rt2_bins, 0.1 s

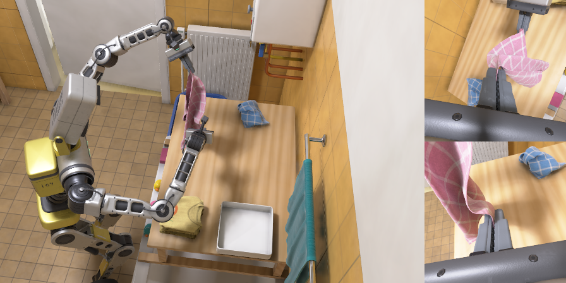R 596 -1 1053, 40 71 -57, 88 -47 4, 2. L 589 147 1274, 34 -56 -76, -82 22 -53, 2. Base. Camera 180 -1132 2484, 24 58 -78, 94 -33 4

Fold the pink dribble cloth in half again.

0 125 124 133 116 126 128 255 130 134 125 132 128 132 254 128 128 128
